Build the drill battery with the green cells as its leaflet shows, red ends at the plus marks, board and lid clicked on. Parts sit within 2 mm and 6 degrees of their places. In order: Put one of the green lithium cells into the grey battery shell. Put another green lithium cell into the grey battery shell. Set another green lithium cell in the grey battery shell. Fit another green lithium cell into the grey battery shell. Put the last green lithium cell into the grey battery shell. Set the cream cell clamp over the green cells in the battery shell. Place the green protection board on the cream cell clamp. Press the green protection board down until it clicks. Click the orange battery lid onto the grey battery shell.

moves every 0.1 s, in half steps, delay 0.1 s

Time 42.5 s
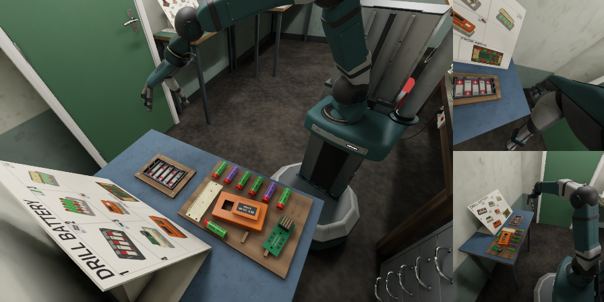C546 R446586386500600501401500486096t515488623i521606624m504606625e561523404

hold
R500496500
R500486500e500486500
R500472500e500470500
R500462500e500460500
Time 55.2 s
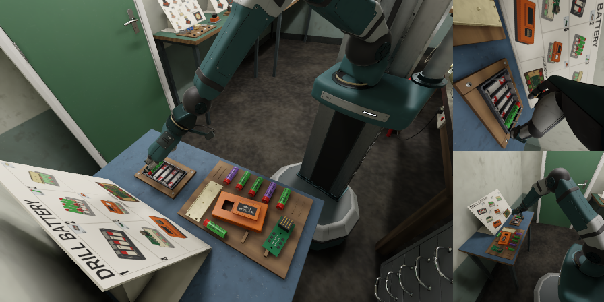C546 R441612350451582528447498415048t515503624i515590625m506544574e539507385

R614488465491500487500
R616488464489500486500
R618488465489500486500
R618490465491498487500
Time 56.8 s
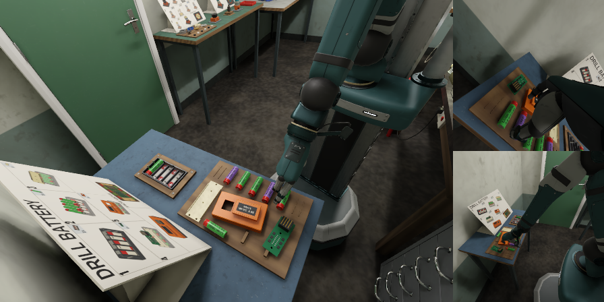C546 R528611320490599506447500415048t515503624i515590625m506544574e576485381

hold
hold
hold
hold
R500522500500500500500
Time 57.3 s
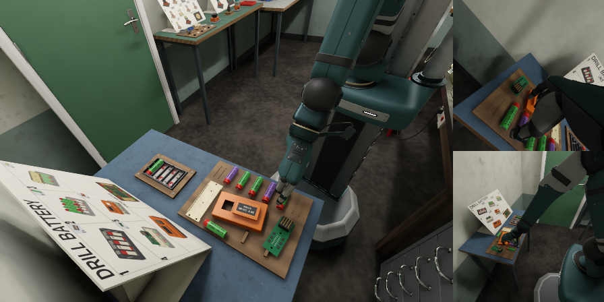C546 R528611320491599506447500415048t515503624i515590625m506544574e576485381

R498544499
R496544498
R498532499
R499520502
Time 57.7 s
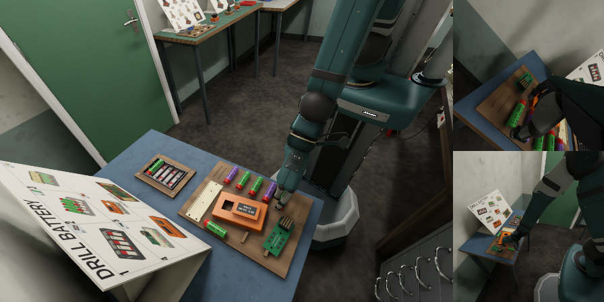C546 R528619320491599506447500415048t515503624i515590625m506544574e572489376

R499514502
R500510500
hold
R500502500
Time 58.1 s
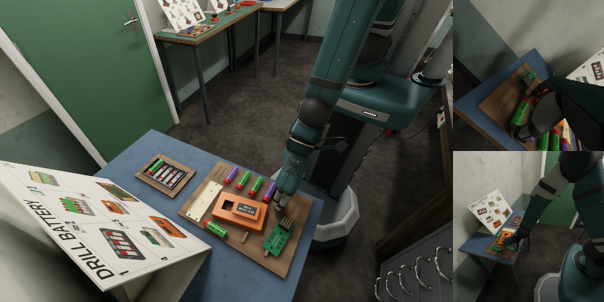C546 R528622320491599506447500415048t515503624i515590625m506544574e570491374

Rt500505500i500494500
hold
hold
Rt500504500i500495500
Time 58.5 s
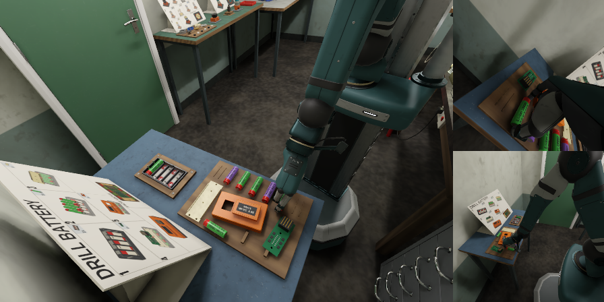C546 R528622320491599506447500415043t515507624i515585625m506544574e570491374

Rt500505500i500494500
Rt501511500i501488500m500500497
Rt501516499i502484499
Rm500500497
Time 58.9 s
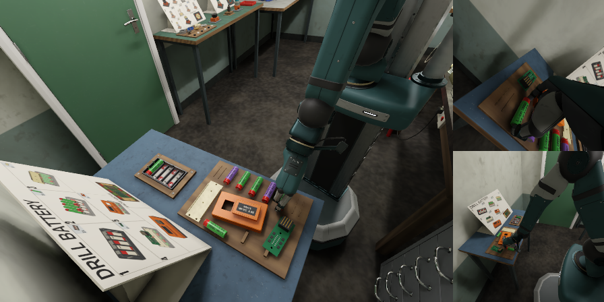C546 R528622320491599506447500415040t515508624i515583626m506544572e570491374

Rt501517499i501484498m500500497
Rm500500497
Rm500500497
R500498500
R500486500m500500497
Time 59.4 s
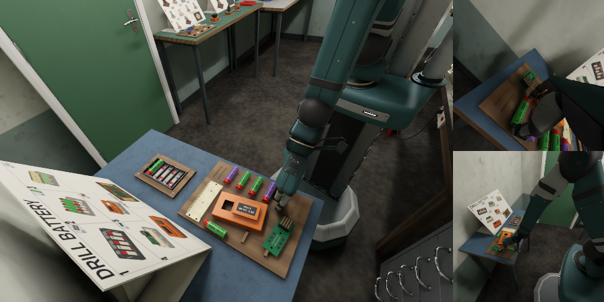C546 R528622320491599506447500415040t515508625i515582625m506544568e570491374

R496470503
R474450514503500504500
R444436525506500507500m500500497
R415440535509500513500
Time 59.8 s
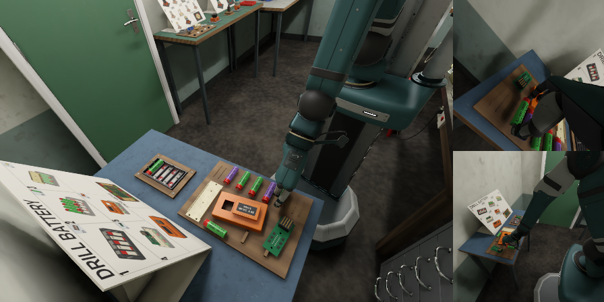C546 R524614322489599507447500415040t515508625i515582625m506544565e573486381

R396452544511498514500
R386462546513498515500
R381472546513500515500
R376492544514500513500
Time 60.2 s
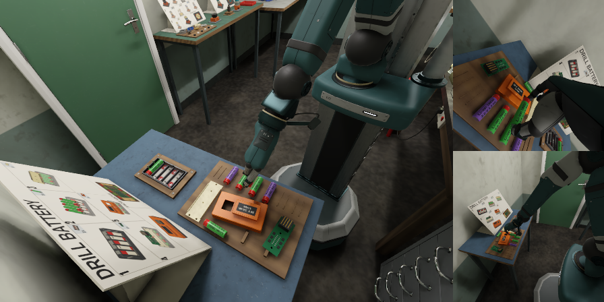C546 R501604331479596516448502415040t515508625i515582625m506544563e569486386

R373510540512500512500
R372524537510502511500
R373530536511502510500
R374532534511500510500
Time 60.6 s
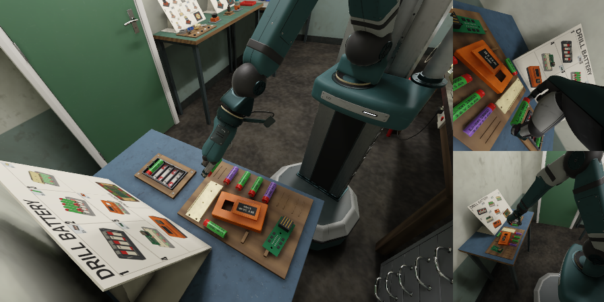C546 R474606339472593524447506416040t515508625i515582625m506544563e554495384

R377534533511498510500
R382532531509498509500
R392528527509498509500
R422522521506498505500
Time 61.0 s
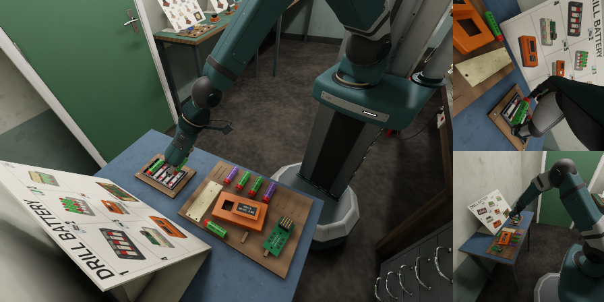C546 R448613346467589531447510416040t515508625i515582625m506544563e539508384

R452514513505498504500
R477506507
hold
hold
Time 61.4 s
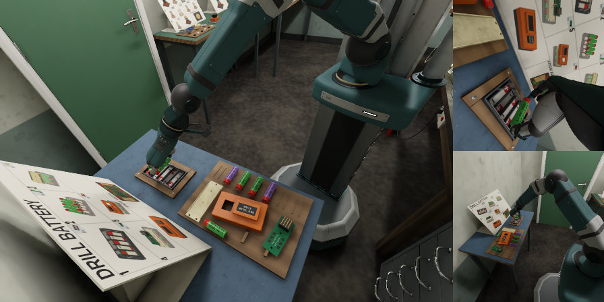C546 R439615349465587534448511415040t515508625i515582625m506544563e536512384

hold
R500512500
R500524500
R500524500501500498500
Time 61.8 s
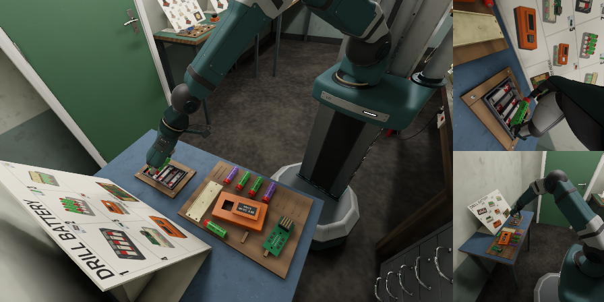C546 R439617349464587534448511415040t515508625i515582625m506544563e535514383

R499514497
R499508497499500502500
R498504495498500504500
R500506496495500511500
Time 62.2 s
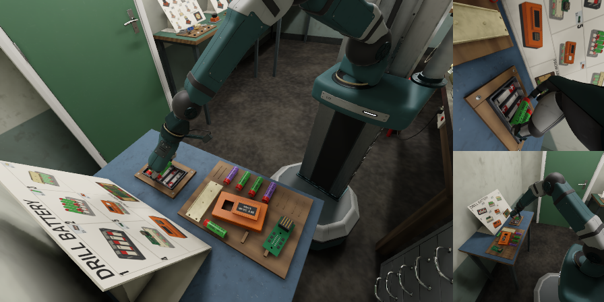C546 R438620348464587533448511415040t515508625i515582625m506544563e534515383

R503508499492500516500
R504508502494500517500
R504508502495500515500
hold
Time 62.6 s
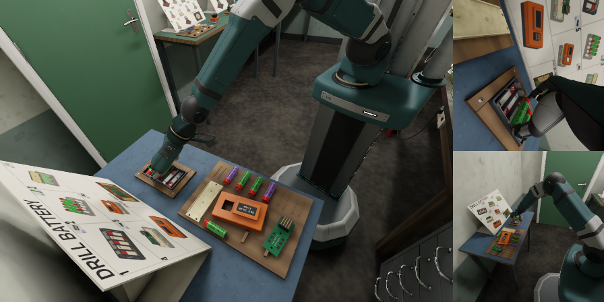C546 R439622348455584530447501415040t515508625i515582625m506544563e534514383

R502504501t500513499i501489499m500501500
R500502500500500500500t500504500i500496500
R500502500t500499500i500501500m500499500
Rt501497500i500503500m500499500
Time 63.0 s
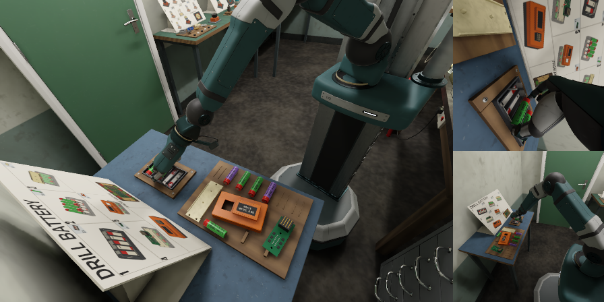C546 R439622348453583529447499415041t515507624i515583625m506545563e534514383

Rt501495500i500505500
hold
hold
Rt500501500i500503500m500500505
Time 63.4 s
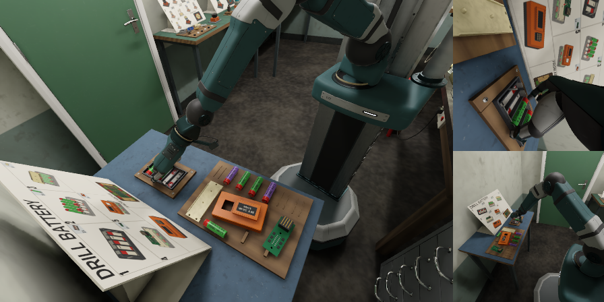C546 R439622348453583529447499415049t516502624i515588625m506544563e534515383

Ri500502500m500500506
Rm500500506
Rm500500506
Rm500500505
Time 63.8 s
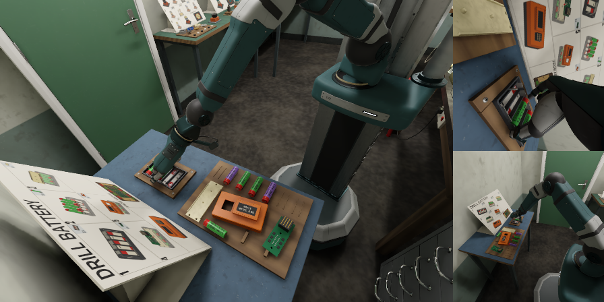C546 R439622348453583529447499415048t515503624i515590625m506543570e534515383

Rm500500504
R500498500
R500486500
R504472500
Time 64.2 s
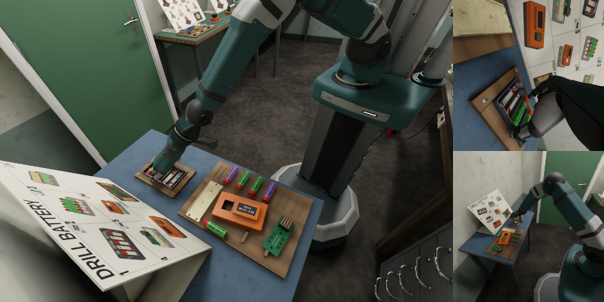C546 R439621348453583529447499415048t515503624i515590625m506543574e535514383

R529462494497500496500
R557456487494502493500
R584468482492502489500
R603486478491502487500
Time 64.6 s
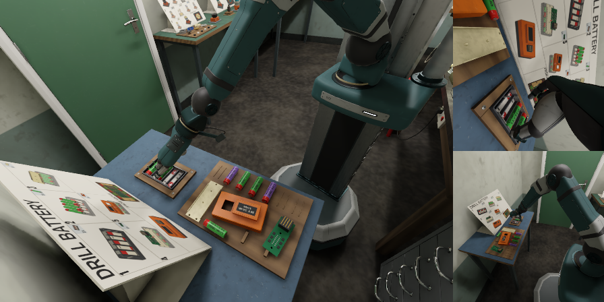C546 R447614346456586526447498416048t515503624i515590625m506543574e540507384

R611494475491502487500
R611496475491502487500
R612496473492502485500
R615496472492500483500
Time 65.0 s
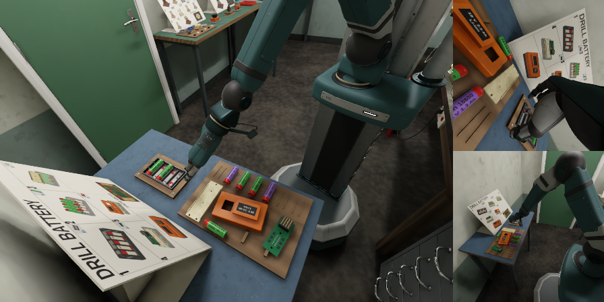C546 R475612340465592520445497416048t515503624i515590625m506543574e554495383

R615498472492500483500
R615498472492498483500
R608498473493498486500
R598496475495496487500
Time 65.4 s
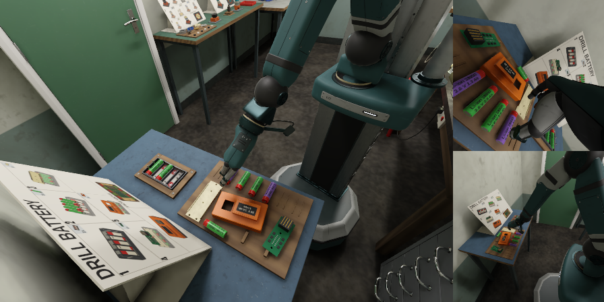C546 R499612334475596514446498416048t515503624i515590625m506543574e565489383

R574498479496498489500
R547500484497498492500
R524500491
hold
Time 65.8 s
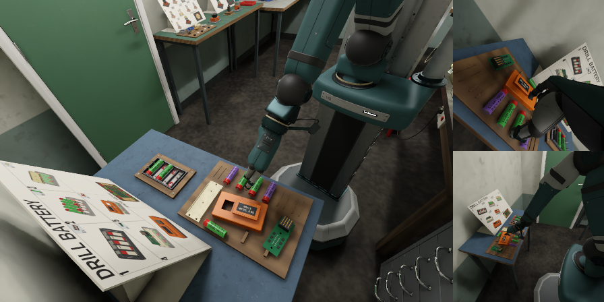C546 R510611331480597512447499415048t515503624i515590625m506543574e570487384

hold
hold
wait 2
R499522502
R498542504501500498500
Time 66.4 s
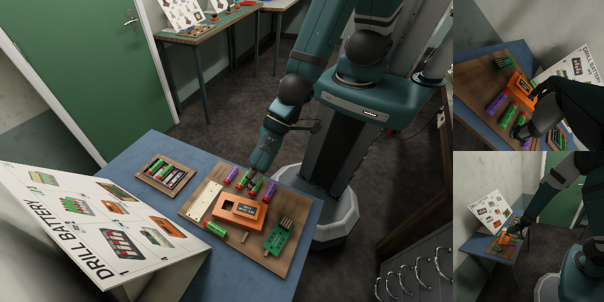C546 R511612331480597512447499415048t515503624i515590625m506543574e569487383

R498542504
R499530502500500500500
R500522500
R500516500
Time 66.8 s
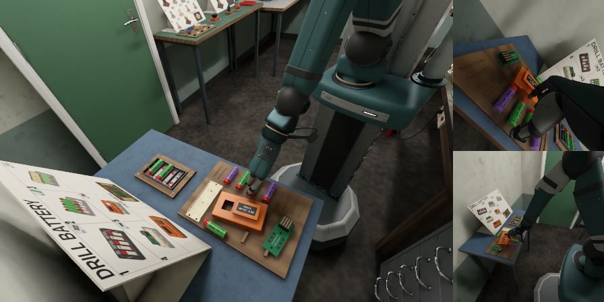C546 R510620331481597513447500415048t515503624i515590625m506543574e564491379

R500510500
Rt500505500i500495500
R500502500
Ri500495500
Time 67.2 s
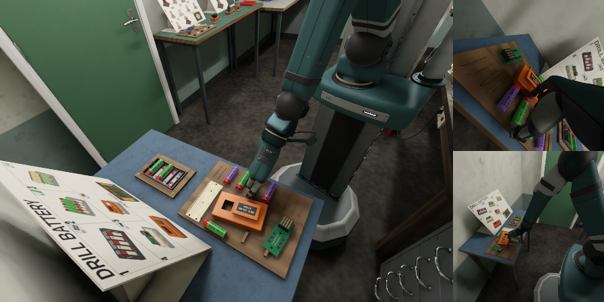C546 R510622331481597513447500415047t515504624i515589625m506543574e564492378

Rt499504500i500499500
Rt500502500i500497500
Rt500508500i500491500m500500498
Rt501513499i501485499m500500497
R500498500t501516499i501484499m500500497
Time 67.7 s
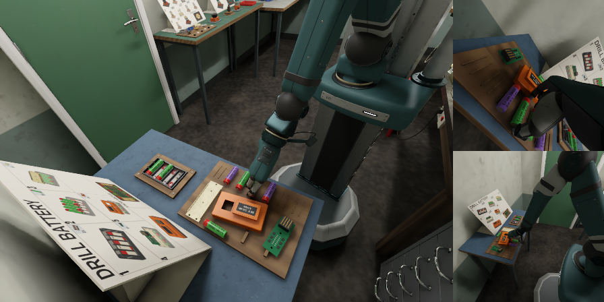C546 R510622331481597512447500415040t515508624i515584625m506543573e563492378

R500486500t501517499i502483499m500500497
R496468500m500500497
R471448502504500502500m500500497
R441436503505500504500m500500497
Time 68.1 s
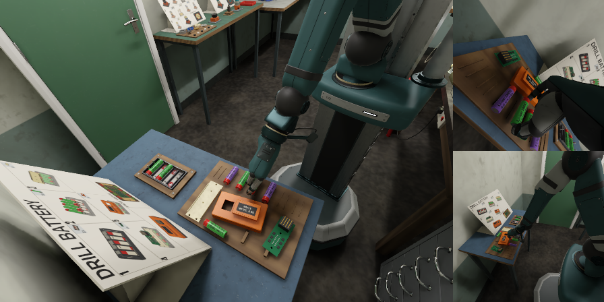C546 R508616331480597513447501415040t515509625i516583626m506543569e566489381

R410438504508500506500
R388448507510500507500m500500497
R378466511512500508500
R374486519512500508500i501484498m500500497
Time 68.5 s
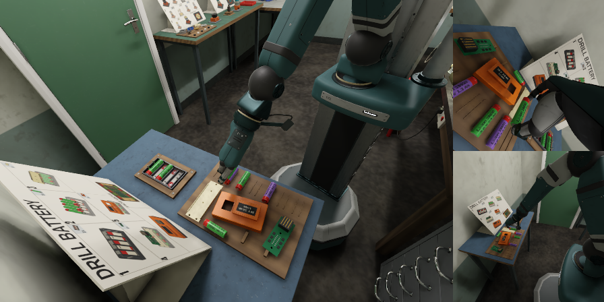C546 R485605333476595520447504415040t515509625i516583626m506544565e562490384

R377512527512500508500
R382534531512500508500
R390546532510498507500t502518498m500501499
R402546531510498507500
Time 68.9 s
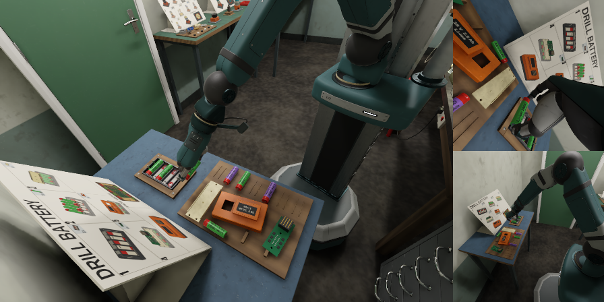C546 R462609338472592527447509416040t515509625i516583625m506544564e551498382

R426534525
R455522516503500504500
R481510509
hold
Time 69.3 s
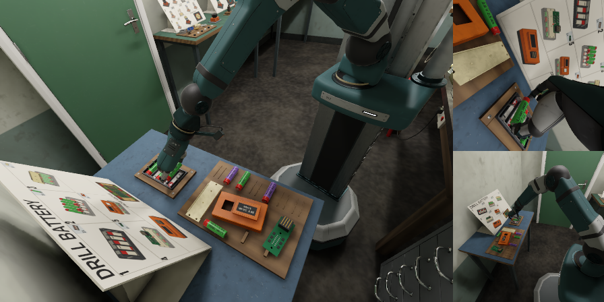C546 R448615343470590531447512416040t516509624i515584625m506544563e540509382

hold
R500500500
R500502500
R500512500502498501500
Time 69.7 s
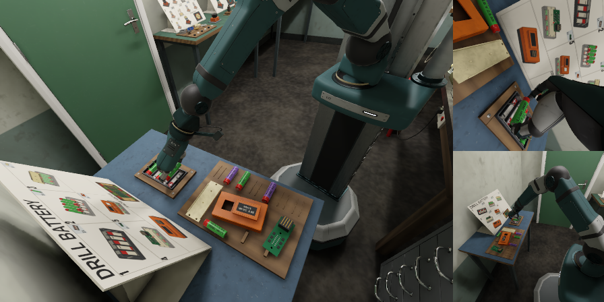C546 R448615343469590531447511416040t516509624i515584625m506544563e539509382

R498520499
R498520499
R500514500
R499508497
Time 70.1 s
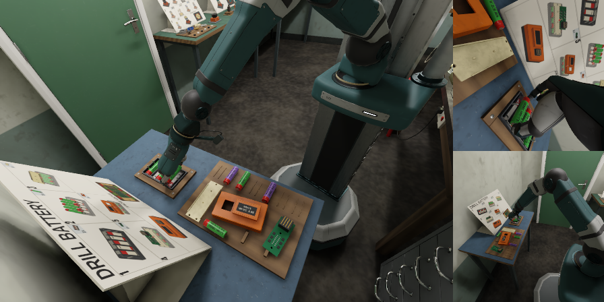C546 R448619343469590532448512415040t516509624i515584625m506544563e538511381

R498504495498500504500
R500506496495500511500
R504508500492500516500
R504510502492498516500
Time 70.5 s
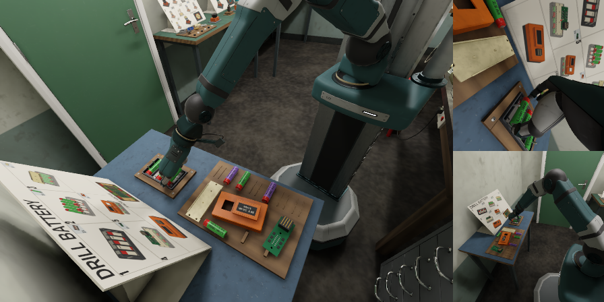C546 R448621343463588528447505415040t516509624i515583625m506544563e538511381

R504510502494498513500
R502506501497500507500t500517499m500501500
R501504503t500513499i501488499
Rt500504500i500496500m501500500
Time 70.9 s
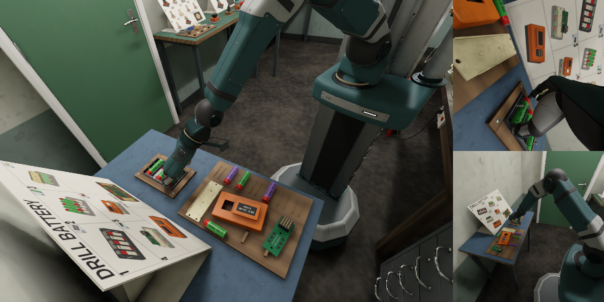C546 R448622343457586526448500415040t516509624i515583625m506545563e538511381

Rt500499500i500501500m500499500
Rt500497500i500503500
Rt500495500i500505500
Rt500495500i500506500m500499505
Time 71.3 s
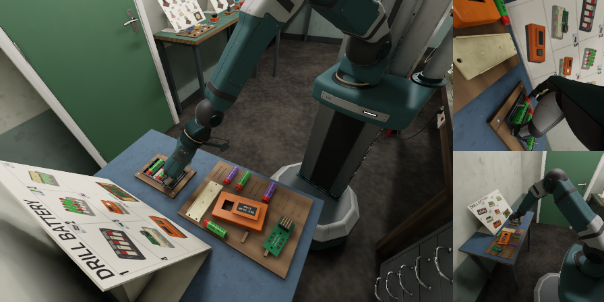C546 R448622343457586526448500415045t516506624i515587625m506544563e538511381

Rt500497500i500504500m500500506
Ri500501500m500501507
Rt499501500m500500506
Rm500499505
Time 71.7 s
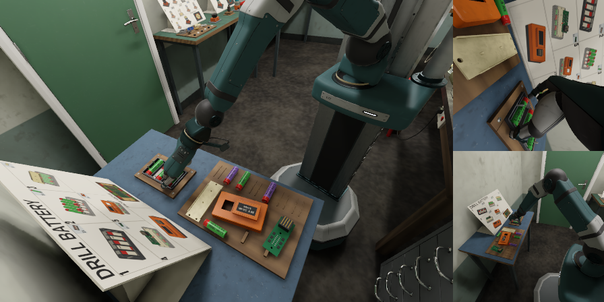C546 R448622343457586526448500415049t515503624i515590625m506544571e538511381

hold
Rm500500502
hold
R500498500
R500486500
R503470499499502497500
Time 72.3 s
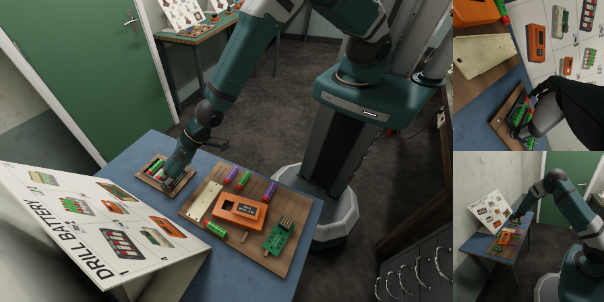C546 R448622343457587526448500415048t515504624i515590625m506544574e538510381

R510458498491514487500
R517454497483528474500
R520466496481536465500
R522482495480542462500
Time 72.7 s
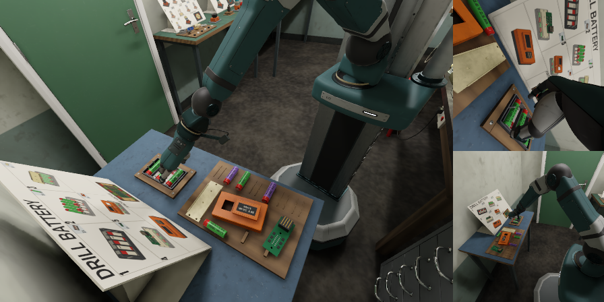C546 R451613342473593523436500423048t515504624i515590625m506544574e542505383

R522490495480546462500
R524490496482548463500
R526492497484550464500
R526494497486550465500
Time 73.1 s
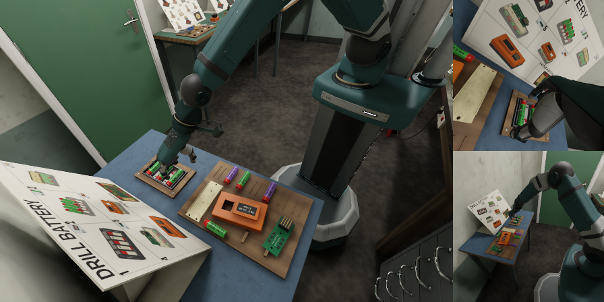C546 R458611341507599512415512449048t515504624i515590625m506544574e543505383

R526494497489550466500
R526494497491552467500
R528494497493554468500
R529496498497554470500
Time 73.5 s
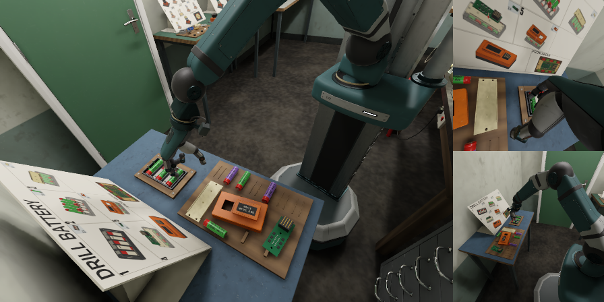C546 R465610339533594496407532483048t515504624i515590625m506544574e542505382

R528496497498554471500
R529496498500556471500
R529496498505556471500
R529498498506556472500
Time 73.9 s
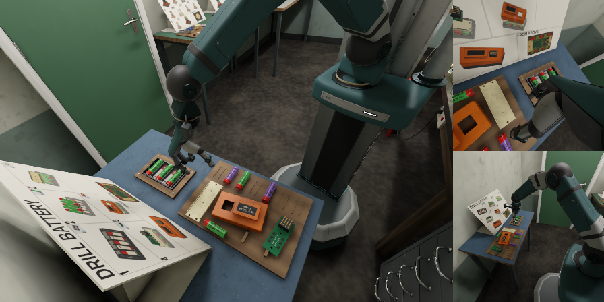C546 R472609338547585477417552521048t515504624i515590625m506544574e542506381

R531502499509556476500
R533502500513556477500
R532502502515556476500
R532504502519556478500
